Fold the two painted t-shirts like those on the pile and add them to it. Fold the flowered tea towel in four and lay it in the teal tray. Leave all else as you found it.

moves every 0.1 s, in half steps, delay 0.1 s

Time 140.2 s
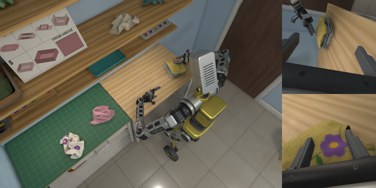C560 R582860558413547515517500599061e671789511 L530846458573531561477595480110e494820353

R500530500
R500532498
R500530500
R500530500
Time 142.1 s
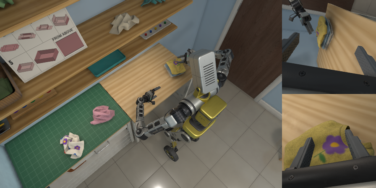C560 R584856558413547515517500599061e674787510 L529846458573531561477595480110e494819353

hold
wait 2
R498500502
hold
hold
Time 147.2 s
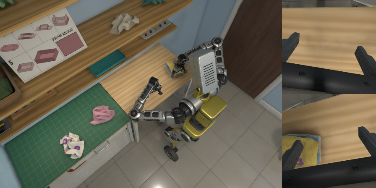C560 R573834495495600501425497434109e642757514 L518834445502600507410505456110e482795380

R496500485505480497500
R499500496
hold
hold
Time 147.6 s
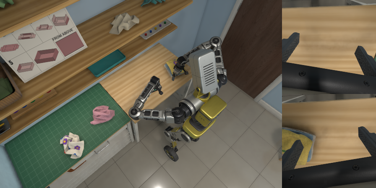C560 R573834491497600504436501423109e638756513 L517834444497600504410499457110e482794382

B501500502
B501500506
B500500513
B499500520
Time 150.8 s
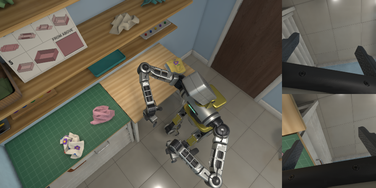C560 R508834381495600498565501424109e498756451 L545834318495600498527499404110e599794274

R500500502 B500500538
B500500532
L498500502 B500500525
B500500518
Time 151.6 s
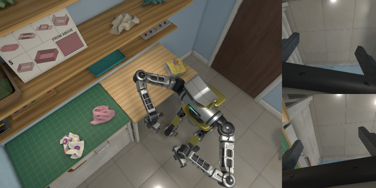C560 R511834368496600497575501434109e491756434 L557834311495600497540499408110e618794274

B521500500
B529500500
B536500500
B543500500
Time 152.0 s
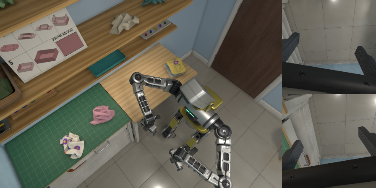C560 R504834362496600497575501434109e485756429 L549834305495600497540499408110e612794269

B549500500
B555500499
B560500499
B564500500
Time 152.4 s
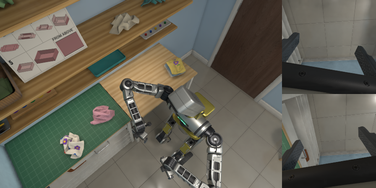C560 R486833348496600497575501433109e469756416 L531834291495600497540499408110e595794256

B567500500
B569500499
B570500499
B570500500
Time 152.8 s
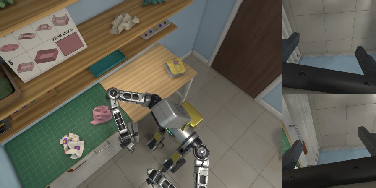C560 R466834332496600497575501433109e446756399 L511834275495600497540499408110e572794238

B569500500
B568500500
B565500499
B561500499
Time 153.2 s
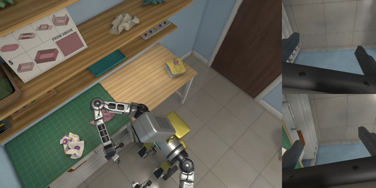C560 R439834311496600497574501433109e422756380 L484834254495600497540499408110e548794219

B555500500
B550500500
B544500500
B537500500
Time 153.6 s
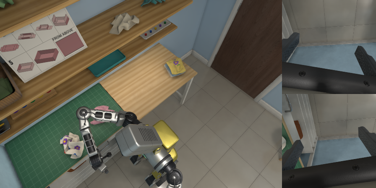C560 R420834296496600497574501433109e403756365 L465834239496600497540499408110e529794204

B529500500
B522500499
B514500500
B505500500
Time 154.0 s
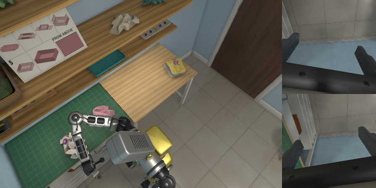C560 R411834290496600497574501433109e392756356 L456834232496600497540499408110e518794196

B501500496
B500500490
B502500483
B503500476
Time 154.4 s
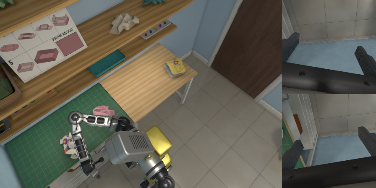C560 R410834291496600497573501432109e391756357 L454834233495600497538499407110e515794194

B504500469
L498500502 B505500463
R500500502 B506499456
B506499450
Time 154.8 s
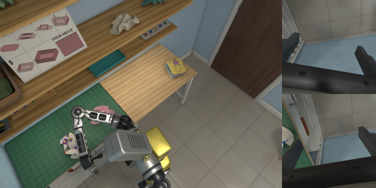C560 R406834299495600498566501425109e394756366 L444834237495600498528499404110e503794193

B506500445
B507500440
B508500435
B508499431
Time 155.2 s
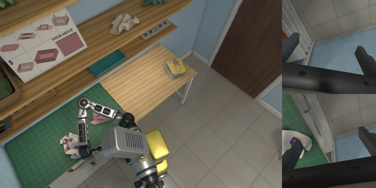C560 R402833315495600498552501414109e401756383 L428834247495600498511499401110e480794194

L500500502500502500500 B508499427
B509499423
B509500421
B509500419
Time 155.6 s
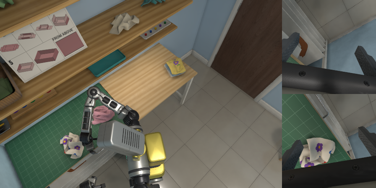C560 R400834337495600499531501405109e414756402 L411834265495600500488499401110e449794201

B510499417
R502500502 B510499416
B510499416
B509499417
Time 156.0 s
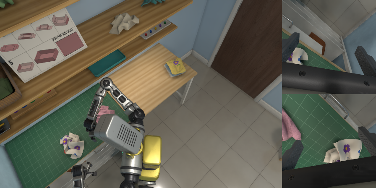C560 R405834361495600501506501400109e435756420 L396834288495600501463499407110e418794216

B509499418
B509500419
B509500421
B509499423
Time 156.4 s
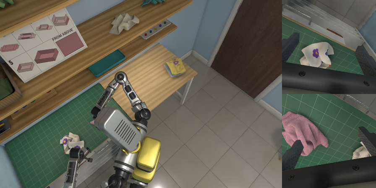C560 R415834382495600502481501402109e459756432 L389834314495600502441499419110e392794239

B509499427
B508500431
B507500435
R498500498 B507500439
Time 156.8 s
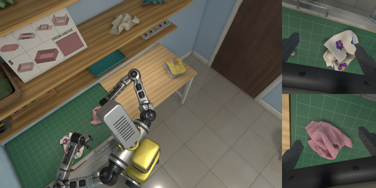C560 R428834398496600503461501408109e482756438 L388834337496600503425499434110e374794264

B507499445
B506499451
B505500456
B504500462
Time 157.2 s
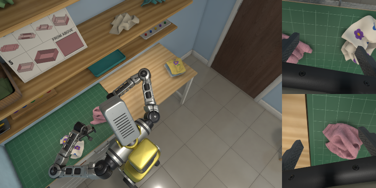C560 R438834407496600504448501415109e500756438 L390834353496600504416499445110e364794286

L498500498 B504500469
B503500476
B502500483
R498500498 L500500498500498500500 B501500490
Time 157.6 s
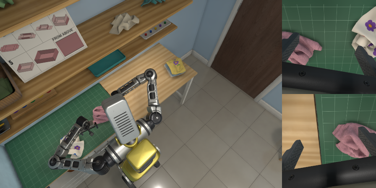C560 R446834413497600504439501421109e510756437 L392834364497600504411499454110e360794299

hold
R498500500
hold
hold
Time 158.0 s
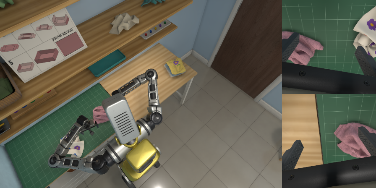C560 R447834413497600504438501422109e512756437 L393834365497600504411499455110e359794301

R479522515498504500492 L493520519500496498491
R457542529498508500483 L484542536500492498482
R448550536496508499500 L479552543499490496500
R448550534496508501491 L481550543499490496491
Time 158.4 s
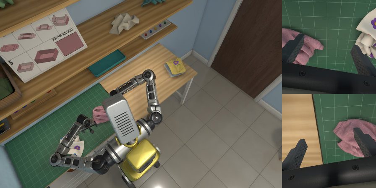C560 R441840417497600503435500424092e508759438 L390840370498600504413500451092e360796303

R450548534498508502500 L481548542500490498500
R450548536498508502490 L481550542500490498490
R448548534496508501500 L481550543501488496500
R448550534496508501491e455534493 L483550544501488496491
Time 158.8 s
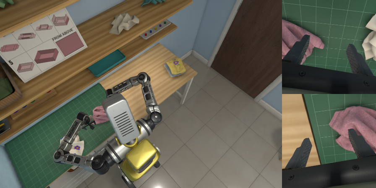C560 R430850425497600500431498428073e498766438 L386850379500600503417502444073e362801308

R450550534498508502500 L481548543500490498500
R450548536498510502491 L481548542500490498491
R448548534498510502500 L481548542501490496500
R452548533498508502500 L483548540501492496500
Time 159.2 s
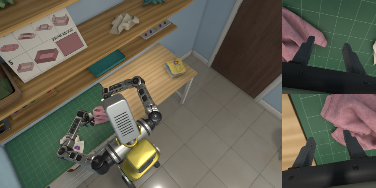C560 R418861432497600497426496433055e487775436 L382861388503600503422504438055e365805315

R469540519 L490540527502494498500
R487530508 L496530512
R496524501 L497524504
R500526502500500500497 L498526502
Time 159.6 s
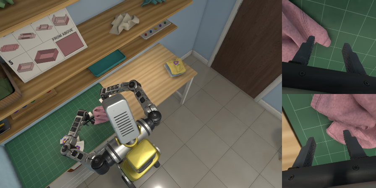C560 R413869436496600496424495435055e480784433 L380869393504600503424505435055e368808320

R498528502 L500528502
R496526501 L500528502
R496526499 L498526502
R498526502 L497526504
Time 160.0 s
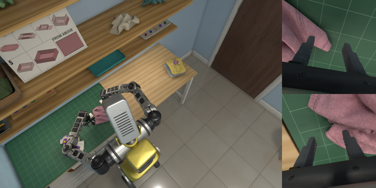C560 R412875436496600496424495435052e479788432 L380875394504600504424505435055e370811320

R498528502 L499528504
R498528502 L500528502500500500497
R496528499 L500526502
R498524502 L498524502
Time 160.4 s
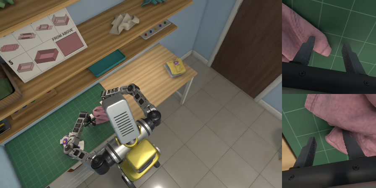C560 R412881436496600496424495435052e477792430 L379881394504600504424505435052e371813321

R500514500 L498516502
hold
R500502500
hold
hold
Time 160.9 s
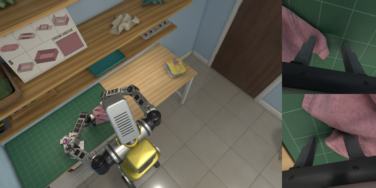C560 R411884436496600496424495435052e476794429 L379884395504600504424506435052e372814322

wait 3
R500502500
hold
hold
R498502498500500500489 L502502500498500502490
R496502497500500500478 L504504503498500500480
R496502497 L502504502
R496502497500500500490 L502504500500500502489
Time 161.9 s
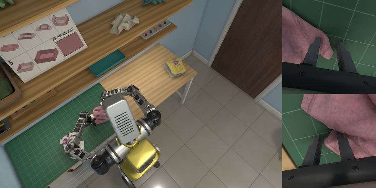C560 R411884436496600496424494435030e476795429 L380884395504600504424506435032e372814323

R496502497 L502504502500500502500
R496502497500500500490 L502504502498500500490
R496502497 L504504503
R498502498500500500495 L502504500500500502494
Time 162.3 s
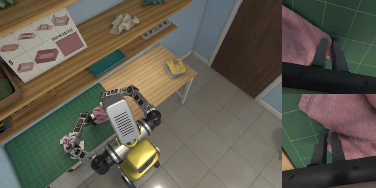C560 R410884435496600496424494435010e475795428 L381884396504600504424506435011e373814323

R496502497500500500495 L502504500500500502494
R496504497 L502506500
hold
hold
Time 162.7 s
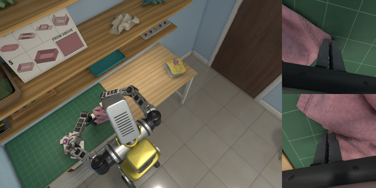C560 R410884435496600496424495435004e475795428 L381884396504600504424505435004e373814324

R498502498500500500500
hold
hold
hold
R509482497499500504500 L507484497504500499500
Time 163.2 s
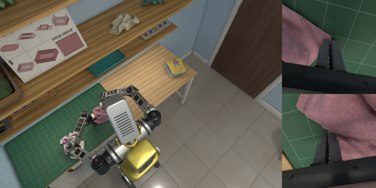C560 R410884435496600497424495435004e475795428 L381884396503600504424505435004e373814324

R517462493501500508500 L509464495509500497500
R523450496502500512500 L507452493510500500500
R524450492500500512500e546448528 L507452493510500500500
R523452494500500510500e543452523 L507452495511500498500e484488473
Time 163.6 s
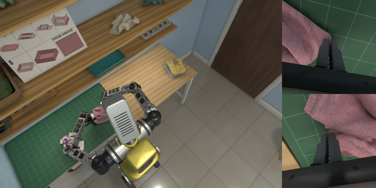C560 R413878434490600497424491435004e482788433 L382877395504600509424509436004e370812320

R524452492500500510500 L509450495511500498500
R527446486498502510500 L515446492511498498500
R531438485496506510500 L522438489511494496500
R533438483496506510500 L527438486509492495500
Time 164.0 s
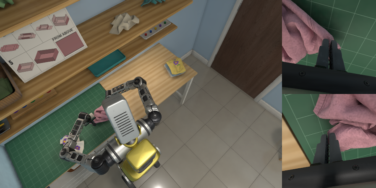C560 R418866432482598498425485436004e492779438 L385866394505598517424515436004e367809314

R533438483496508512500 L526436488509492495500
R531436483496508512500 L526436490509492493500
R531436483494506509500 L524438488509492493500
R533438481494506509500e559468499 L524438488511494494500
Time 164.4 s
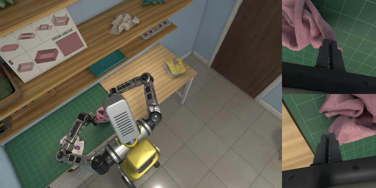C560 R425853428474596497423477440004e505771440 L390852391508597525429523433004e364806309

R533438483496508510500 L524436490511494496500
R533436483496508510500 L526436490509492495500
R531436483496508510500 L524436490509492493500
R529438486494506509500 L522436491509494493500
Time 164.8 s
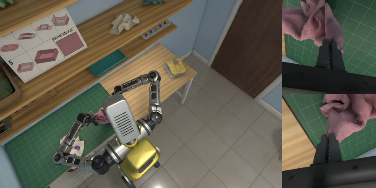C560 R433838424466594495422469445004e519765440 L396838389510594533434530431004e362802306

R522438491494506509500 L517438493509494493500
R519438495494506509500 L515438496507494493500
R519436493494506509500 L515438496508494491500
R521438493492506509500e549490486 L517436497510496491500
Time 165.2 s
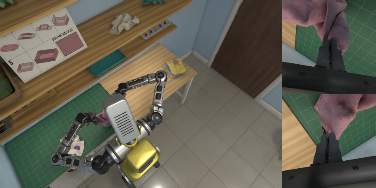C560 R438824422459591494422462451004e531763438 L400824387512591539439538431004e361798305

R521438493492506509500 L517436495509496493500
R519436493494504509500 L517436497507494493500
R519436493494504509500 L517438497507494493500
R521438493494506509500 L515436496509494493500
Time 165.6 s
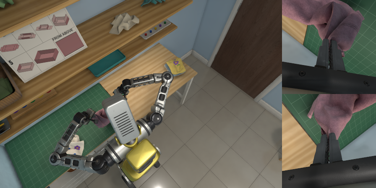C560 R442812421453588492423455455004e540762434 L403812386515588545443545431004e360793306

R519442495494506509500 L513440496509494493500
R511464498 L509464497
R502488498498500502500 L504488499
L500500500500500498500
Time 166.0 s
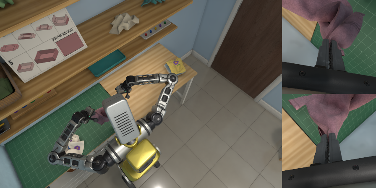C560 R446799419447584491425448460004e547762432 L406799385517584551449552432004e360789307

hold
L500500500
hold
hold
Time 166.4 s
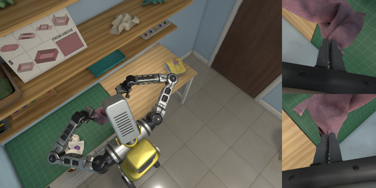C560 R446799419447584490425447460004e547762432 L406799385518584551449553432004e360789307

hold
hold
hold
hold
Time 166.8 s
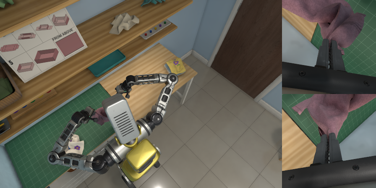C560 R446799419447584490425447460004e547762432 L406799385518584551449552432004e360789307

hold
hold
hold
hold
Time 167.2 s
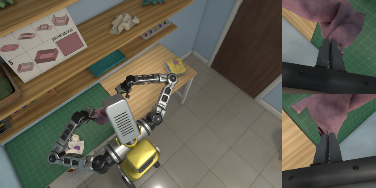C560 R446799419447584490425448460004e547762432 L406799385518584551449552432004e360789307

hold
hold
hold
hold
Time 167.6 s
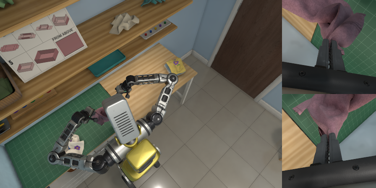C560 R446799419447584490425448460004e547762432 L406799385518584551449552432004e360789307

hold
hold
hold
hold
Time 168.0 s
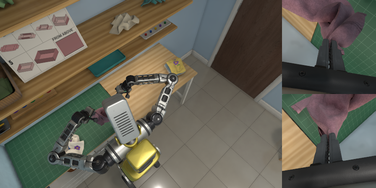C560 R446799419447584490425448460004e547762432 L406799385518584551449552432004e360789307

hold
hold
hold
hold
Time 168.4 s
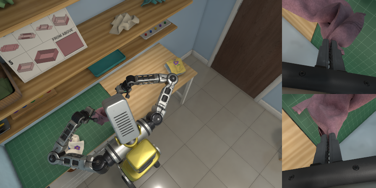C560 R446799419447584490425448460004e547762432 L406799385518584551449552432004e360789307

hold
R516500513495498503500 L494500497501502496500
R530500525493496505500 L489500492503504492500
R536500530491496505500 L489500490504506490500
R534500530491494505500 L489500490504506490500
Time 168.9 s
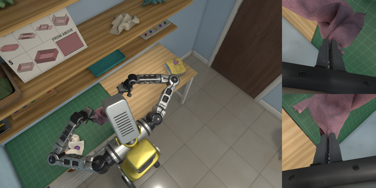C560 R449799422445583487426445461004e551766431 L405799385521583552450554433004e359790304

R534500530491494505500 L487500490504506488500
R536500530489494504500 L487500490504506488500
R534500530489494504500 L489500490504506490500
R534500530491494505500 L489500490504506490500
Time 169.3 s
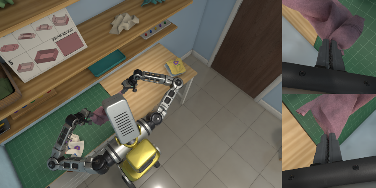C560 R456799428443580480430440461004e558772428 L403799383529580553451560437004e359793298

R536502530491494505500 L489500490504506490500
R536500530491494505500 L487500490502504490500
R534500530491496505500 L487498492504504490500
R532500527491496503500 L489500492504506490500
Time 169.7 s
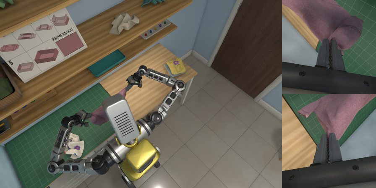C560 R465799435441575470434434463004e562775425 L400799380538576553453565440003e359795293

R520500515 L493500493
hold
R500500500500500500500
hold
